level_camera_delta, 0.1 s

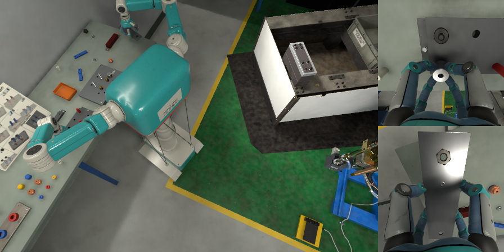R -418 1158 1203, 1 100 -1, -99 1 -11, 53, tips 0 -35 123, 34 0 122, 0 32 122, -31 0 122. L -735 1247 463, 1 100 1, -37 0 93, 24, tips 0 18 122, 19 0 121, 0 -19 122, -19 0 121. Base. Camera 1298, -1 92 40, 100 1 0

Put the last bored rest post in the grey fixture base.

R500499500500500500485t500505499i494497499m503498499r501497500 L502474505500501500485t500489495i485500493m500515493r514500493
